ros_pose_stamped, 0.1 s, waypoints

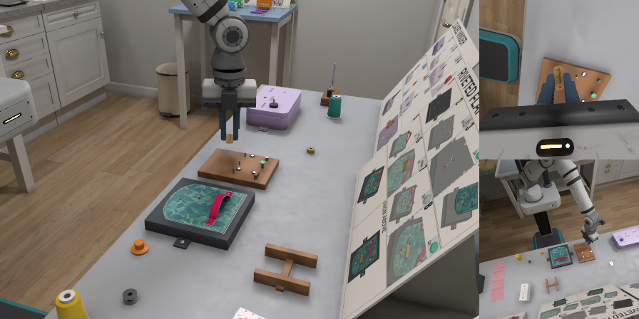R 578 296 65, 0 2 -100, 95 31 1, 15. Camera 845 -495 472, -25 83 -49, 95 30 2
pose: {position: {x: 0.5782, y: 0.2959, z: 0.0645}, orientation: {x: -0.587, y: -0.809, z: -0.007, w: 0.004}}
gripper: {position: 0.0152}

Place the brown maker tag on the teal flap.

pose: {position: {x: 0.5804, y: 0.2551, z: 0.0687}, orientation: {x: -0.339, y: -0.941, z: -0.007, w: 0.001}}
gripper: {position: 0.0114}
